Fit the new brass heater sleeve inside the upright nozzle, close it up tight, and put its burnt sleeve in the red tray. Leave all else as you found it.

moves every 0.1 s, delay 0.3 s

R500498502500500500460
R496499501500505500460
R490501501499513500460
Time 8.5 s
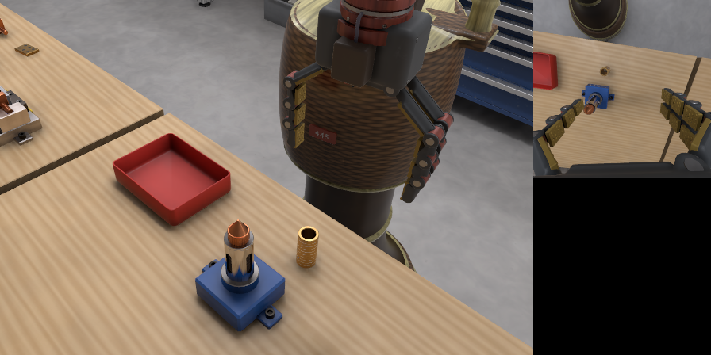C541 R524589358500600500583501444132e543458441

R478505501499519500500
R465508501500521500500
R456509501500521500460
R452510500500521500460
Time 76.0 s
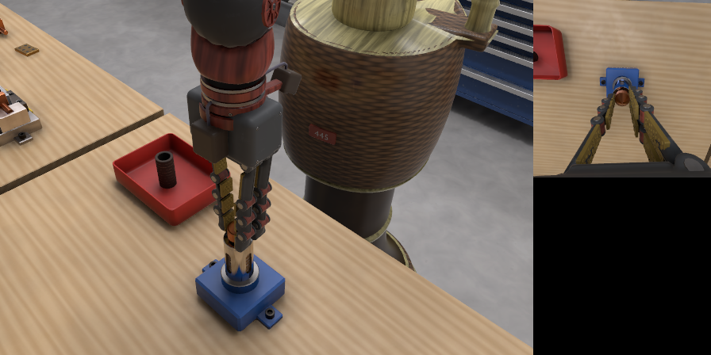C541 R492612358499600500569500427026e526473430

R500498502500559500500
R500498502500558500500
R500498502499558500500
R500498502499559500500
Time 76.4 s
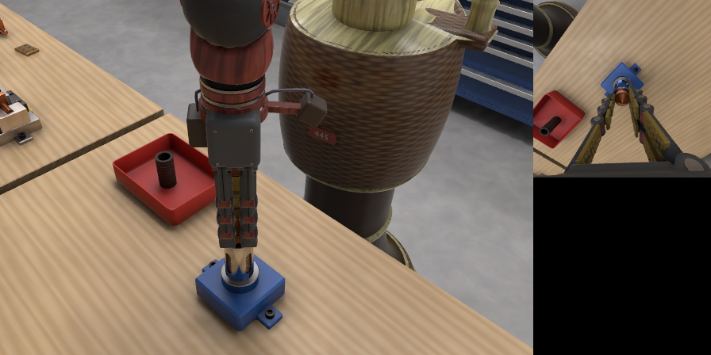C541 R492612358500600500494500400026e526473430

R499498502500559500500
R499498502500559500500
R499498502500559500500
R499498502500555500500
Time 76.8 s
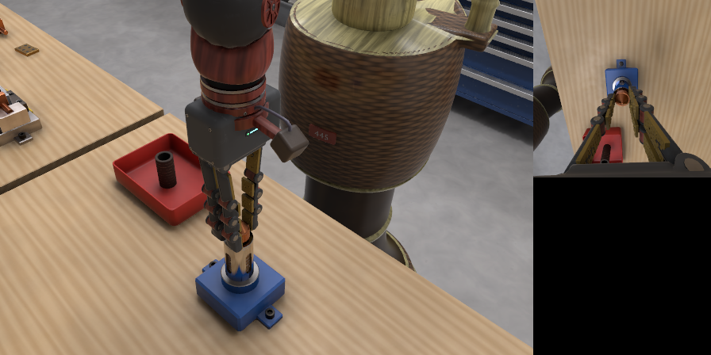C541 R492612358500600500417500445026e526473430

R499498502500536500500
hold
hold
hold
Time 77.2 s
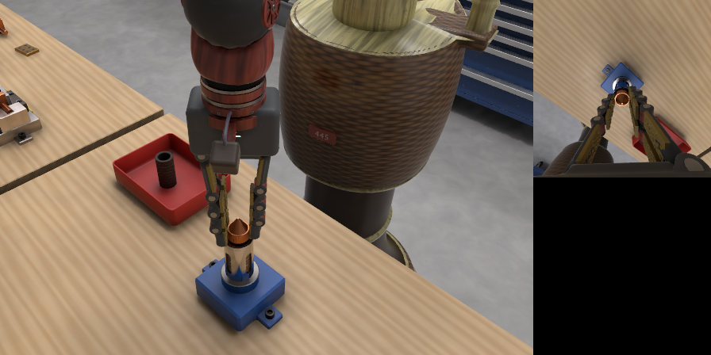C541 R492612358500600500401500512026e526473430

R500498502500500500500
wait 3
R499498502500499500510
R499498502500499500509
hold
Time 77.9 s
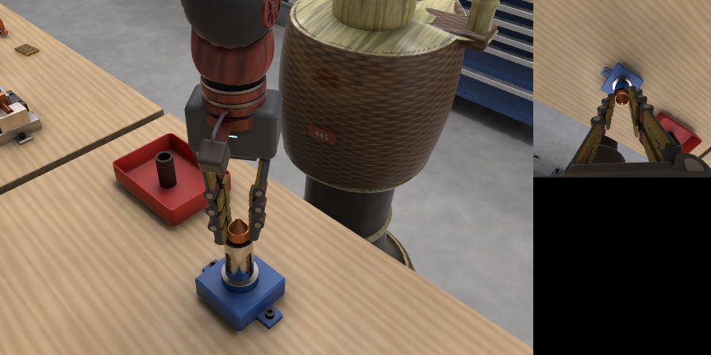C541 R492612358500600500401500515026e526473430

hold
hold
R500499501
hold
hold
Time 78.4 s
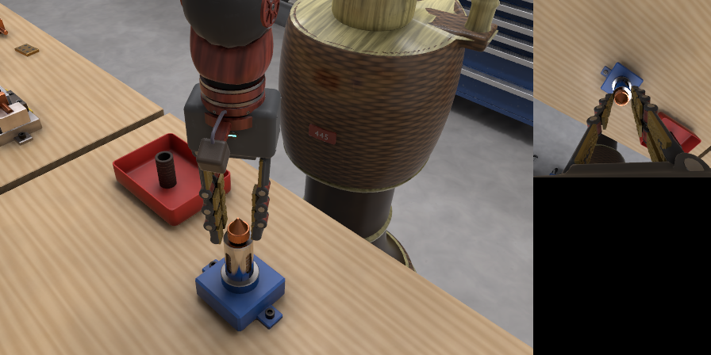C541 R492612358500600500401500514036e526473430

hold
R500498502499479500500
R500498502499457500500
R500498502500446500500
R500498501500445500500
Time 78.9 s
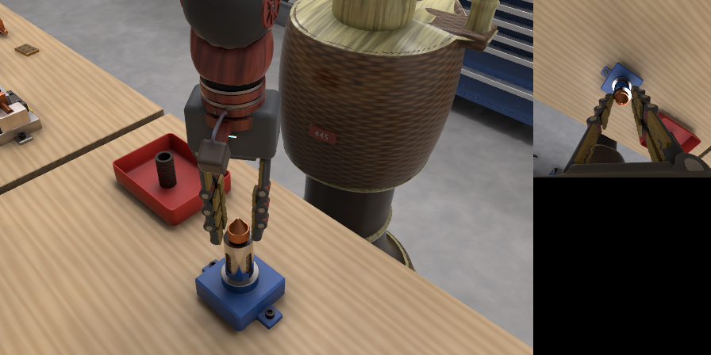C541 R492612358500600500401500514035e526473430

R500498500500445500500
R499498501500445500500
R499498502500445500500
R500498502500444500500
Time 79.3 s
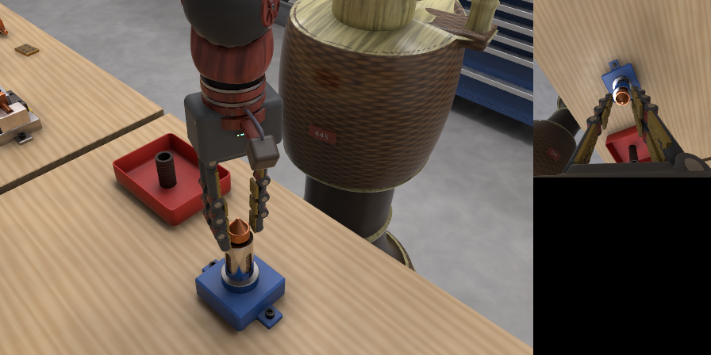C541 R492612358500600500413500450035e526473430

R500498502500444500500
R500498501500445500500
R500498501499445500500
R500498501499445500500
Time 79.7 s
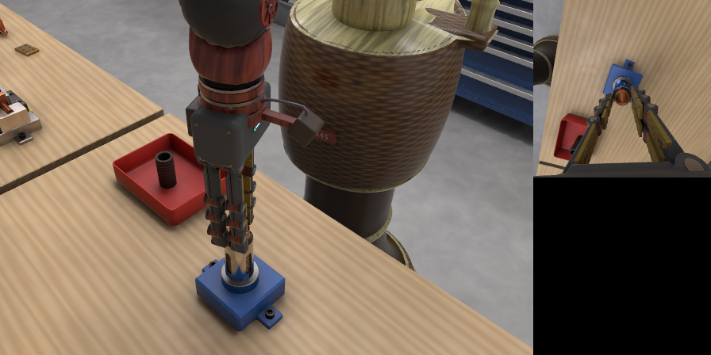C541 R492612358500600500482500402035e526473430

R500498502500445500500
R499498502500445501500
R499499501500444501500
R500499502500445500500
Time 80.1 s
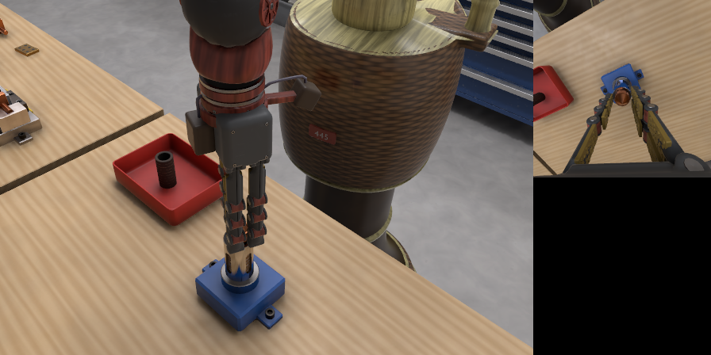C541 R492612358500600500547500412035e526473431

R500498502500445500500
R500498501499445500500
R500498501499444500500
R500498502500445500500
